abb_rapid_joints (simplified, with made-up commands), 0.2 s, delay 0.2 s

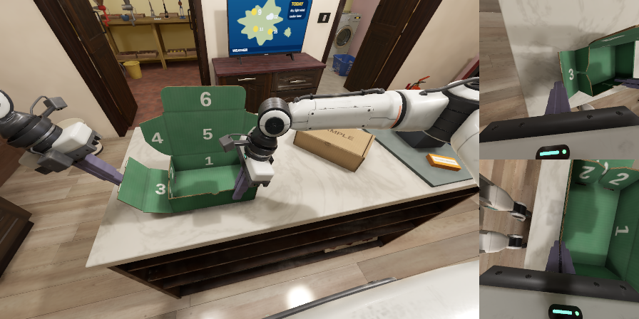R joints 91 41 -99 111 93 -66 -21, 421 -80 914, 2 30 -96, 100 -1 1, 3. L joints 72 52 -61 96 94 -89 40, 496 216 977, 5 -35 -94, -2 -94 35, 0. Torso joints 375. Base. Head -14 46. Camera 148 -20 1345, 68 -17 -72, -25 -97 0
T_ROB_R: MoveAbsJ [91.2,41.0,-98.6,111.1,93.5,-66.0,-20.9], v10, fine, tool0;
T_ROB_R: g_MoveTo 2.8;
T_ROB_L: MoveAbsJ [71.7,52.3,-61.1,95.9,93.9,-89.5,40.4], v10, fine, tool0;
T_ROB_L: g_MoveTo 0.0;
Set_torso [374.9];
Set_base [0.0,0.0,0.0];
Set_head [-14.2,45.8];

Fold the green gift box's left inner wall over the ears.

T_ROB_R: MoveAbsJ [93.0,33.9,-100.2,108.3,91.7,-70.9,-16.6], v150, fine, tool0;
T_ROB_R: g_MoveTo 0.0;
T_ROB_L: MoveAbsJ [78.7,37.3,-68.6,96.3,85.6,-95.2,56.6], v300, fine, tool0;
Set_base [0.0,-0.1,0.0];
Set_head [-14.0,45.8];
